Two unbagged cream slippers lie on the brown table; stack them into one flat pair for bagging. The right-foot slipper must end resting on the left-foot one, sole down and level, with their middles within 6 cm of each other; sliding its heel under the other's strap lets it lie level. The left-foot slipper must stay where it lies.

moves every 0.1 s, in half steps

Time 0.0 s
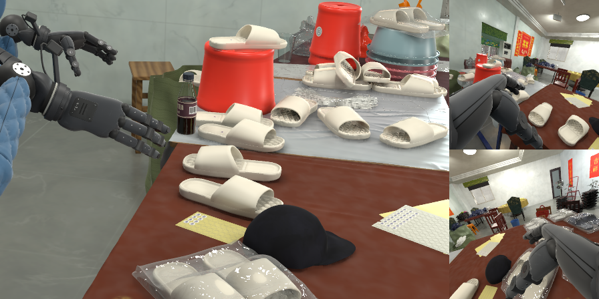C520 R470607561551559563581491442096t517487622i529606624m506607625r482607621e417611474 L426619721570559460437526427096t517513622i529394624m506393625r482393621e352670705

R498498499 L498498499
Lt500501499i500498499
Lt500508497i501491496m500495498r500498499
Lt500516492i502484491m500490494r499492495
Lt500520488i502479485m500481487r498485490
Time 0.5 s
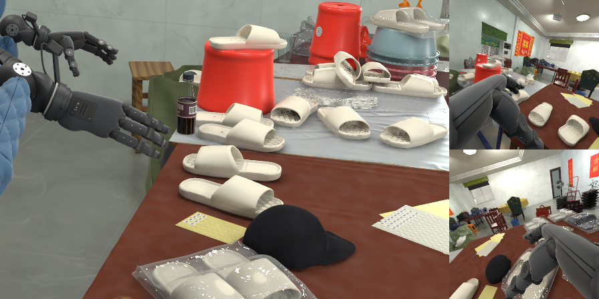C520 R470607561551559563581492442096t517487622i529606624m506607625r482607621e417611474 L426619721570559460437526427096t517520619i530388621m506389623r482391620e352670705

Lt500517488i502483487m500481486r498483488
Lt500510491
Li501495494m500493494r499492494
Lr499494495
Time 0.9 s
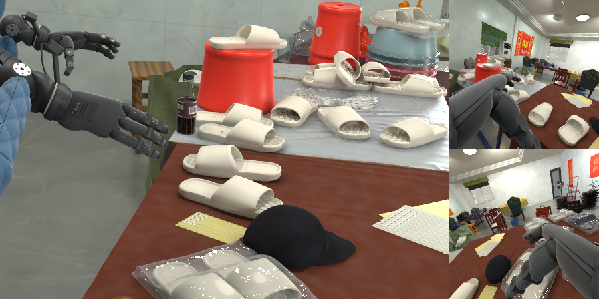C520 R470607561551559563581492442096t517487622i529606624m506607625r482607621e417611474 L426619721570559460437526427096t517536607i532371608m506370609r480374608e352670705

Lt500500499i500501500m500501500r500498498
L509500496t500495503i499505504m500505504r500503503
L529504494499502502500i500504504
L553508488498504506500t500498501i500502502m500502502
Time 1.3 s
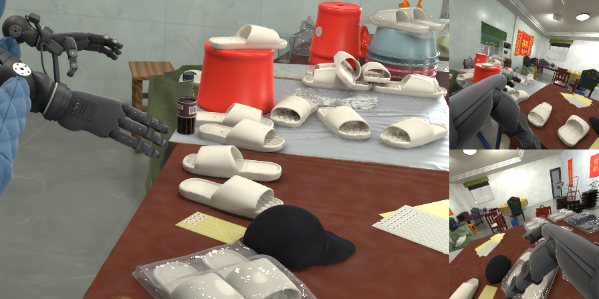C520 R470607561551559563581492442096t517487622i529606624m506607625r482607621e417611474 L429620720569559459436525427096t517533609i531375610m506373611r480374608e353669705

L577514487498504506500t500495504i500502502m500501501
L590518482496502507500t501500500i500501500
L597518480495502509500t500495504i500504502m500502501
L600518479497502510500t500500499i500500501m500501501
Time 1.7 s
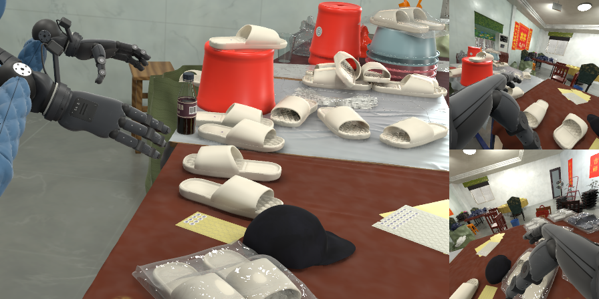C520 R470607561551559563581492442096t517487622i529606624m506607625r482607621e417611474 L448624717564562455432519429096t517531611i531377611m506374612r480375610e359665713

L598518476498502508500
L597520474498500508500t500502499i500499500
L595522467497498510500
L593524460499496510500
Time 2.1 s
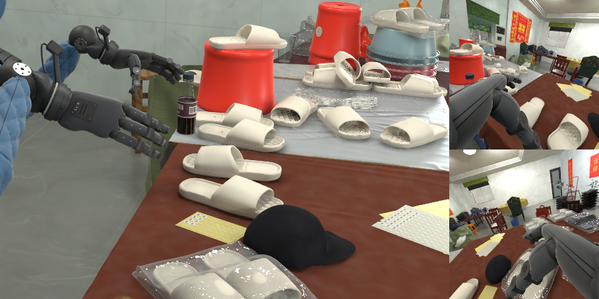C520 R470607561551559563581492442096t517487622i529606624m506607625r482607621e417611474 L470630711559566453430512429096t517531611i531376612m506375613r480375610e370658722

L588524453501496511500
L582526445501494511500
L578528439502492509500
L567524442502490507500
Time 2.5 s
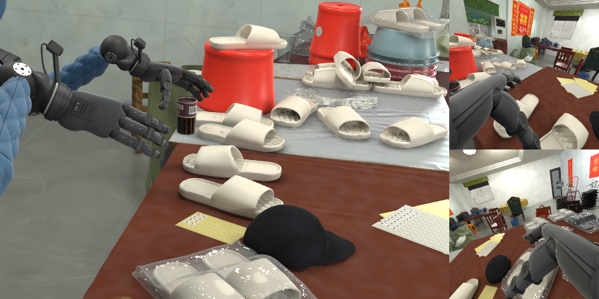C520 R470607561551559563581491442096t517487622i529606624m506607625r482607621e417611474 L489637700555571456432506427096t517531611i531376612m506375613r480375610e384646729

L550518450502492507500
L540516455502494507500e554410522
L537516459501494504500e551394519
L528510468501494502500e543410510
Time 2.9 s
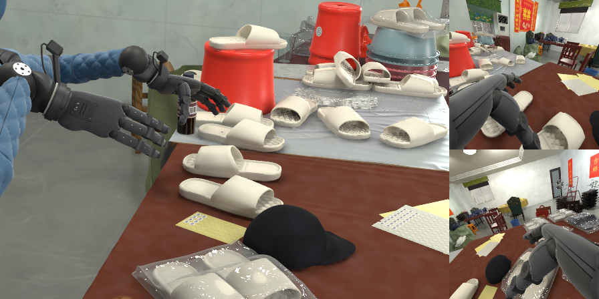C520 R470607561551559563581491442096t517487622i529606624m506607625r482607621e417611474 L500642690553575460436504423096t517531611i531376612m506375613r480375610e396627734

L515506484501494502500e530448502
L510506493501494502500e527510491
L512506487501496504500e535560479
L514506479e539572472
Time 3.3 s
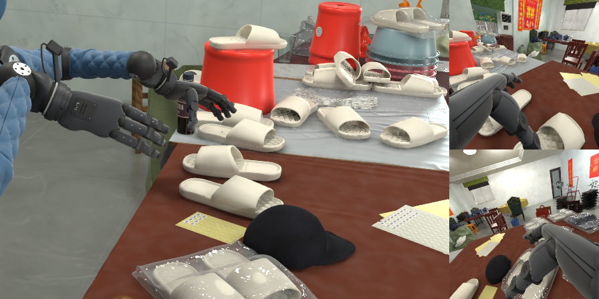C520 R470606561551559563581491442096t517487622i529606624m506607625r482607621e417611474 L504644687552576462439503421096t517531611i531376612m506375613r480375610e403626733

L515508477501498502500e540564470
L514508479501496502500
L517508478501496502500
R496496499 L531522459504492507500
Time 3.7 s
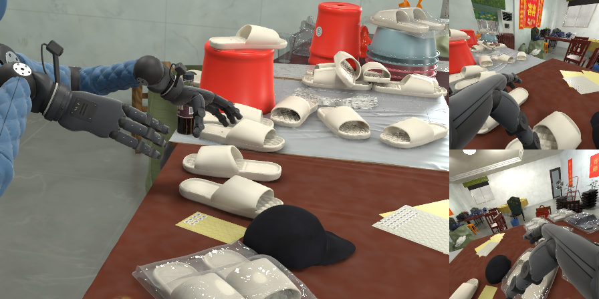C520 R470607561551559563581492442096t517487622i529606624m506607625r482607621e418611474 L508647682551578464441502419096t517531611i531376612m506375613r480375610e411637727

L548536435505488512500
L554540422506486514500
L546540428508484515500
L531530444507488510500
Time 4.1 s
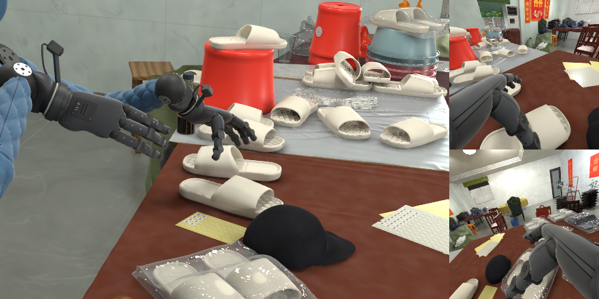C520 R470607561551559563581492442096t517487622i529606624m506607625r482607621e418611474 L519656668546585473450500414096t517531611i531376612m506375613r480375610e430648707

L517520461505492505500
L507510481
L502502494500498500500
hold
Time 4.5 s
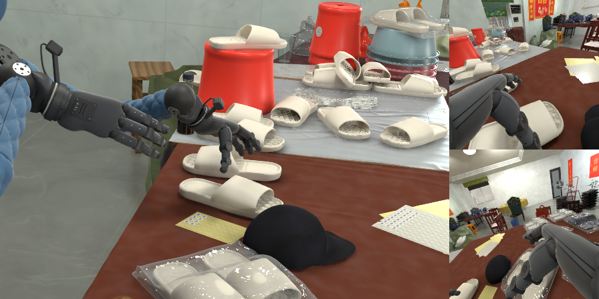C520 R470606561551559563581492442096t517487622i529606624m506607625r482607621e417611474 L522659663544587477453500412096t517531611i531376612m506375613r480375610e435649701

hold
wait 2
L496496501
L495494503
hold
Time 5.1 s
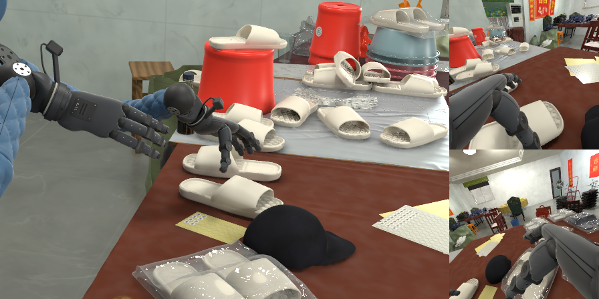C520 R470607561551559563581492442096t517487622i529606624m506607625r482607621e417611474 L521659663545586477453500412096t517531611i531376612m506375613r480375610e435649701

hold
hold
L501516496t500497504i499506504m500505504r501506504
L505536495t500495505
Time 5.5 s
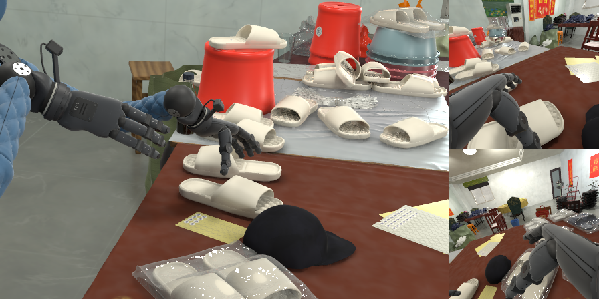C520 R470606561551559563581492442096t517487622i529606624m506607625r482607621e417611474 L522662663544587477453500412096t517530613i531379614m506377615r480378611e435650701

L508546494t500495504i499505504m500505504r501506504e496512493
L510548495t500496502i500504503m500505504r501505504
L510550495500500500500i500504503m500505503r500505503
L510548495i499506504m500505504r501505503
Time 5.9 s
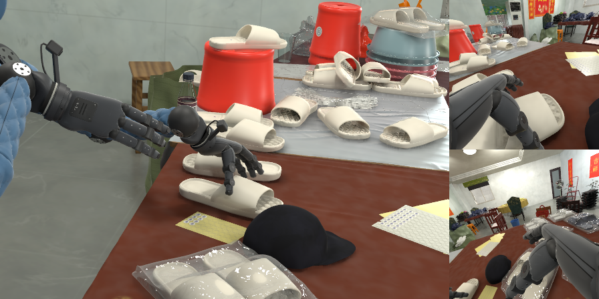C520 R470607561551559563581492442096t517487622i529606624m506607625r482607621e417611474 L524673662544587477453500412096t517525617i530384618m506383619r481384616e433653700

L508538494t500499500i499505503m500506503r501505503
L504528495t500497500i499506503m500505503r500504503
L501512498t500496502i499506503m500506503r500504503
Lt500495503m500505503r501505503
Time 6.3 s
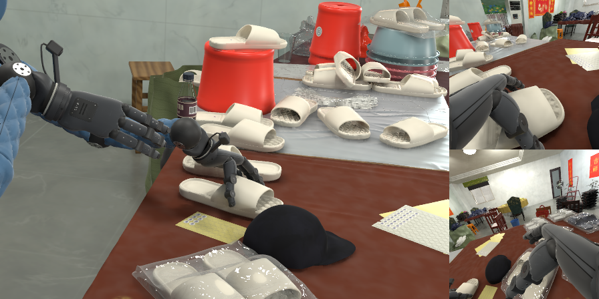C520 R470607561551559563581492442096t517487622i529606624m506607625r482607621e417611474 L526679661544587477453500412096t517521617i529391622m506390623r482389619e432656698

Lt500495502i500504502m500505502r501506502
L498498499t500498500i500503502m500505501r501506501
Lt500496502i500503501m500505500r500505500
Lt499497502i500503501m500505500r500505500
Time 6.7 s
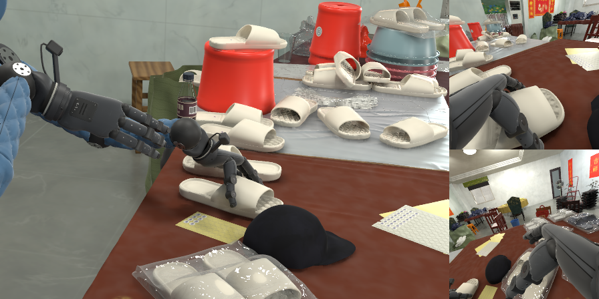C520 R470607561551559563581492442096t517487622i529606624m506607625r482607621e417611474 L526679661544587477453500412096t517517620i529395624m506396624r482397621e432656698

Lm500505500r500505500
Lt500495502i500497499m500506500r500505500
Lt500495502m500506500r500505500
Lt500498501m500501500r500501500
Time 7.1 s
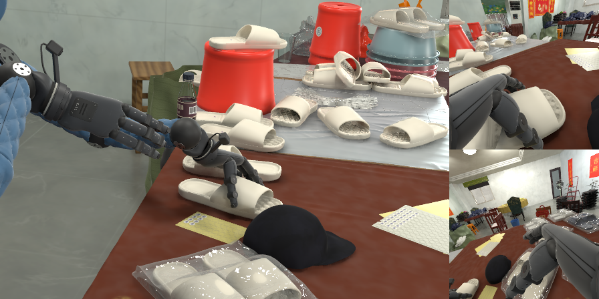C520 R470607561551559563581492442096t517487622i529606624m506607625r482607621e417611474 L526679661544587477453500412096t517514621i529393623m506401624r483401621e432656698

Lt500490503i499511503m500503501r500502500
Lt500478504i499518504m500506500r500504501
Lt500469504i498522504m500510500r500505501
Lt500471504m500510500r500506501
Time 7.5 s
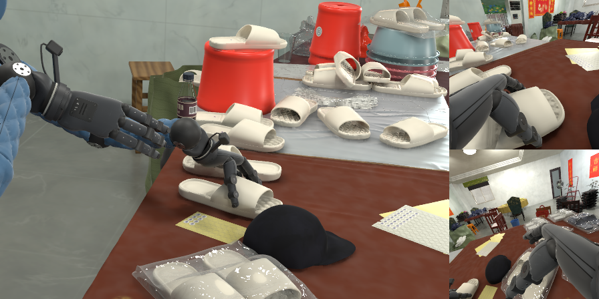C520 R470607561551559563581492442096t517487622i529606624m506607625r482607621e417611474 L526679661544587477453500412092t517509623i528400625m506402624r483402621e432656698

Lt500468504i498522501m500514500
Lt501470504
L498486501r500505500
L498468501i499518501r500504500
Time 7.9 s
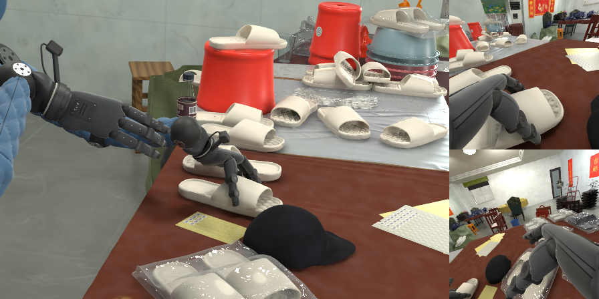C520 R470607561551559563581492442096t517487622i529606624m506607625r482607621e417611474 L525677661544587476453500412084t516505624i528404625m506406625r483406621e433656698

L500444500
L501422502i499517501r500505500e523470498
L505412510501498498500e527464501
L514412523499494496500t502476502i499518500m500511499r500505500e525464499
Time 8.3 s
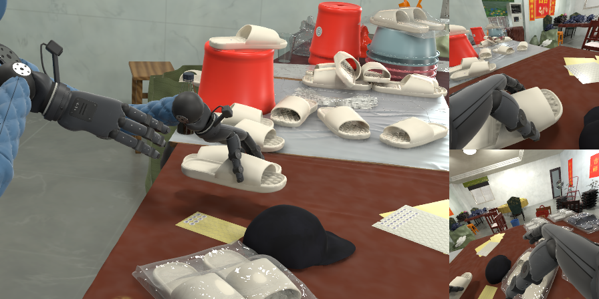C520 R470607561551559563581492442096t517487622i529606624m506607625r482607621e417611474 L527661663545586477454501411078t516501625i528406625m506407625r483409621e437650698

L527422535498492493500e521466498
L540434551496490491500t502476502i499517500m500510499r500505500e518468501
L550450564495488488500
L557462570496486486500t503475501i499516500m500509499r500504500
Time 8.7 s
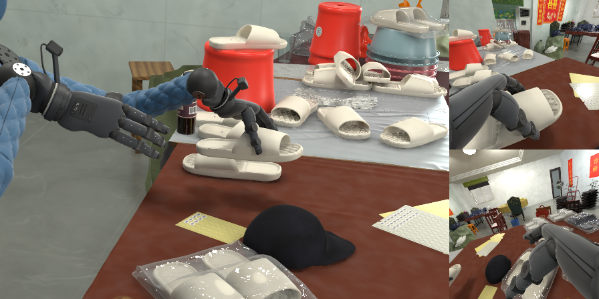C520 R470607561551559563581492442096t517487622i529606624m506607625r482607621e417611474 L537648675553582479462501408074t516500625i528409625m506410625r484412621e440643699

L558470573496484486500i499516500r500505500
L560472575496484484500
L560474575496484484500
L560474575496482484500
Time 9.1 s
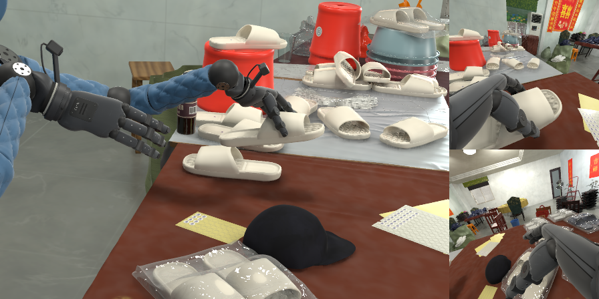C520 R470607561551559563581492442096t517487622i529606624m506607625r482607621e417611474 L551643692564575483473501404071t517498625i528409625m506411624r484413621e443639698

L558482575496484484500t501478501i500516500r499504500e522470481
L554496572496484486500i500516500r499504500e523470479
L541520560496486491500i500516500r499504500
L524548538500490494500t501478500i500517500m500508500r499504500
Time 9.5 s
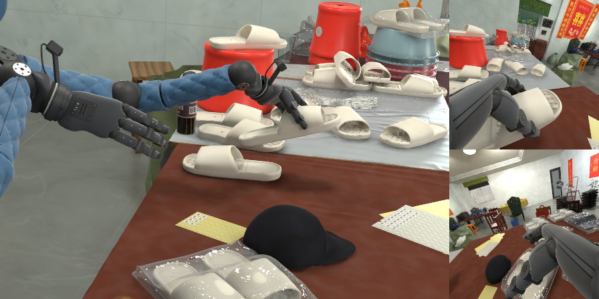C520 R470607561551559563581492442096t517487622i529606624m506607625r482607621e418611474 L562645707571569488484499401070t517498626i527410625m506412624r484414621e448634694

L509558521i500516500r499504500
L498550508502498501500i500516500r499504500
L495530503i500516499r499504500
L496512499i500516499r499504500
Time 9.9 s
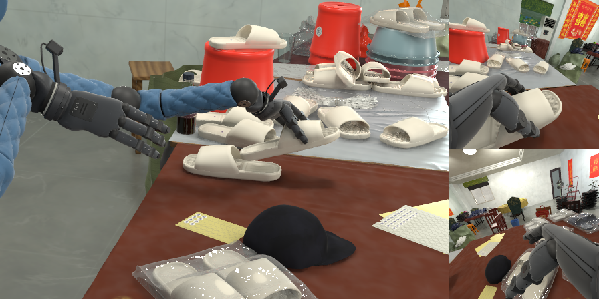C520 R470606561551559563581492442096t517487622i529606624m506607625r482607621e418611474 L563655709571569489485500401069t517498625i527411625m506413625r484414622e447637693

Li500515499r499504500
Lt501477500i500514500r499504500
Li500514500r499504500
Lt501478500i500514500r499504500
Li500515500r498504500
L495494496i500515500r498504500
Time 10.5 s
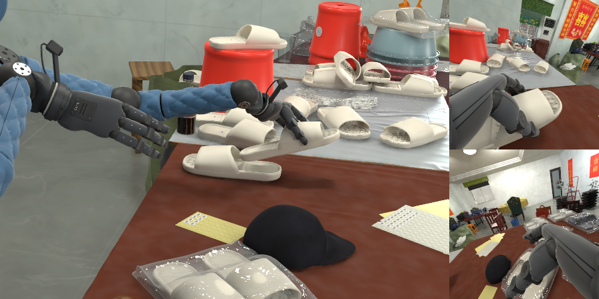C520 R470607561551559563581492442096t517487622i529606624m506607625r482607621e418611474 L563655709571569490485501401068t517497625i527411625m506413625r484414622e447637693

Li501515500r498504500
L497494497i501515500r498504500
Li501514500r498504500
Li501514500r498504500
L494498500499500502500i501514500r498504500
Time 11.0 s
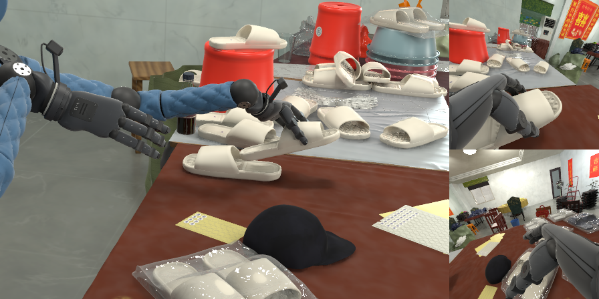C520 R470607561551559563581492442096t517487622i529606624m506607625r482607621e418611474 L563655708571569490485501401068t517497625i527411625m506413625r484414622e447637693

L485510500500502506500i501514500r498504500
L474522503503506511500i501514500r498504500
L465534505506508516500i501515500r498504500
L459540505505508520500i501515500r498504500
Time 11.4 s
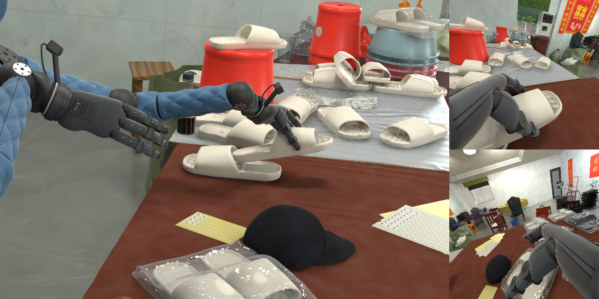C520 R470607561551559563581492442096t517487622i529606624m506607625r482607621e418611474 L558660709565575489481501402068t517497625i527411625m506413625r484414622e444640695

L455538506505504520500i501514500r498504500
L453532505505502520500i501514500r497504500
L455526506503500518500i501514500r497504500
L457520506502500515500i501514500r497504500e482504518
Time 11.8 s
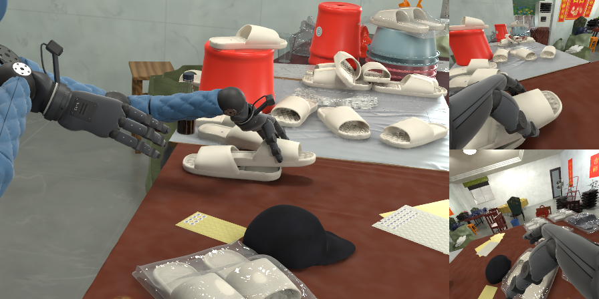C520 R470606561551559563581492442096t517487622i529606624m506607625r482607621e418611474 L548669710553584490479501402068t517497625i527411625m506413625r484414622e440643700

L459512507501500511500i501514500r497504500e481502522
L461504505i502514500r497504500e479504521
L463502504501500504500i502514500r497504500e479506521
L465500505499500504500i502514500r497504500
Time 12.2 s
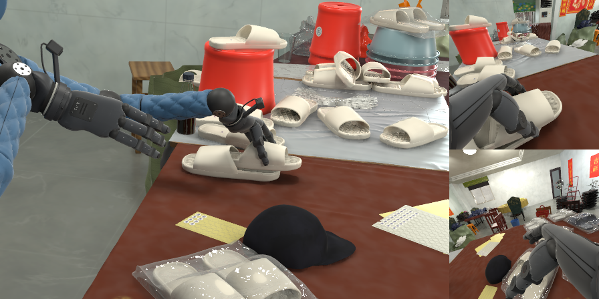C520 R470606561551559563581492442096t517487622i529606624m506607625r482607621e417611474 L540671712549587491479501402068t517497625i527411625m506413625r484414622e434644706

L476500505495500505500i502514500r497504500
L483496508493500504500i502514500r497503500
L488496507492502506500i502514500r497503500
L490498507493502504500i502514500r497503500
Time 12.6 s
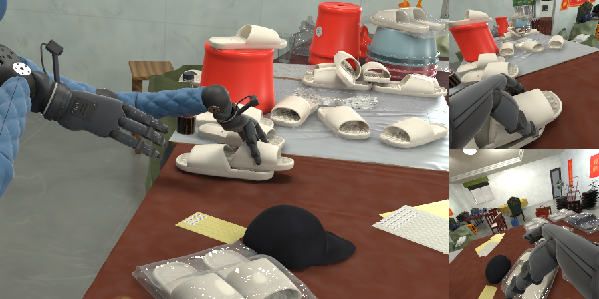C520 R470606561551559563581492442096t517487622i529606624m506607625r482607621e418611474 L536672713546588486479496402068t517497625i527411625m506413625r484414622e432644709

L495496505495500503500i502514500r497503500
Li502514500r496503500
Li502514500r496503500
Li502514500r496503500
L498496499i502514500r496503500
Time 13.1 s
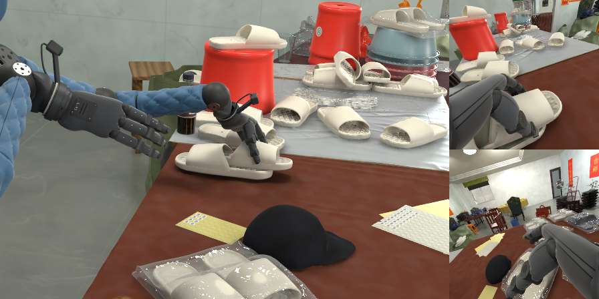C520 R470607561551559563581492442096t517487622i529606624m506607625r482607621e418611474 L535672713545588484479493402068t516497625i527411625m506413625r484414622e431644709

L506496500500498500500i502514500r496503500
L515494500500496500500i502514500r496503500
L520494502500494500500i503514500r496503500
L520494502501494498500i503514500r496503500
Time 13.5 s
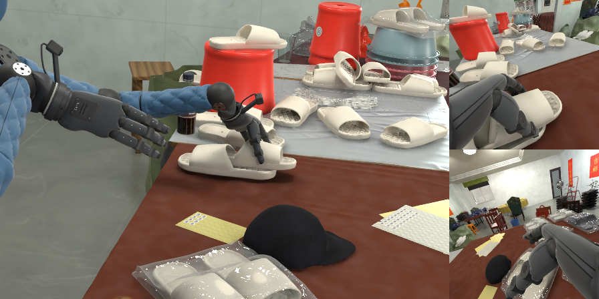C520 R470607561551559563581492442096t517487622i529606624m506607625r482607621e418611474 L539672714545588485482493402069t516497625i527411625m506413625r484413622e435643706

L517494499502496499500i503514500r496503500
L512494495505498497500i503514500r496503500
L504494493507500496500i503514500m500506500r496503500
L499498489509502496500i503514500r496503500
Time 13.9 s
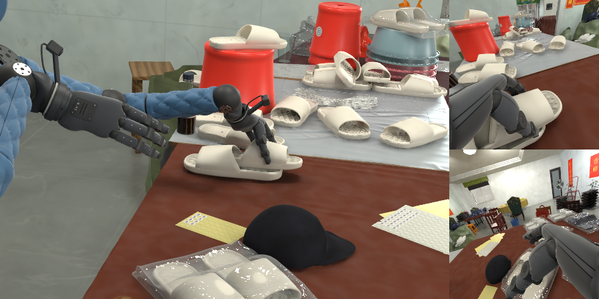C520 R470607561551559563581492442096t517487622i529606624m506607625r482607621e418611474 L542672714547588489483497401069t516497625i527411625m506413625r484413622e437643703

L497498489511504497500i503514500r496503500
L497498489511504497500i503514500r496503500
L497496489509504496500i503514500m500507499r496503500
L496496491509504496500i503514500r496503500
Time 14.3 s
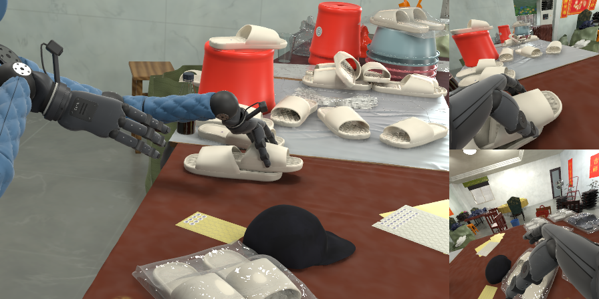C520 R470607561551559563581492442096t517487622i529606624m506607625r482607621e418611474 L542672711549587495481505402069t516497625i527411625m506413626r484413622e436644704

L497496495i503514500r496503500
Li503514500r496503500
Li503514500r496503500
Li503514500r496503500
L496496499i503514500r496503500
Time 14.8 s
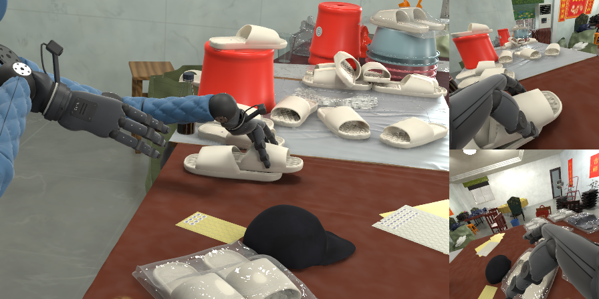C520 R470607561551559563581492442096t517487622i529606624m506607625r482607621e418611474 L542672711549587496480508402069t516497625i527411625m506413625r484413622e436645704

L490498499i503514500r496503500
L484500499502500501500i503514500r496503500
L482498499i503514500r496503500
L481498501501500502500i503514500r496503500
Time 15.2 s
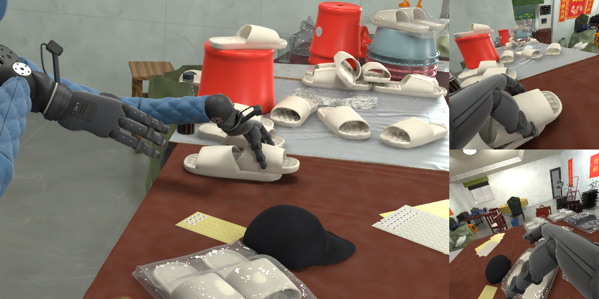C520 R470607561551559563581492442096t517487622i529606624m506607625r482607621e418611474 L539673711549587497479508402069t516497625i527411625m506413625r484413622e434646705

L481500501i503514500r496503500
L484500499501500502500i503514500r496503500
L490498499i503514500r496503500
L494496500i503514500r496503500
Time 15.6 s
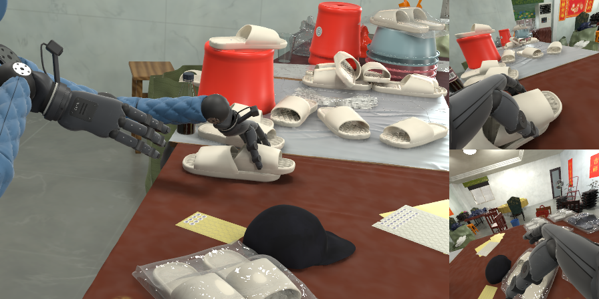C520 R470607561551559563581492442096t517487622i529606624m506607625r482607621e418611474 L537673711548588498479509403069t517497625i527411625m506413625r484413622e432646707

Li503514500r496503500
Li503514500r496503500
Lt501484500i501510500m500505500r497502500
Lt500495500i501504500m500502500r499501500
Lt500501500i500499500m500499500r500499500
L498496499i500499500m500499500r500498500
Lt500501501i500498500m500498500r500498500
Lt500500501i500498501m500498500r500497500
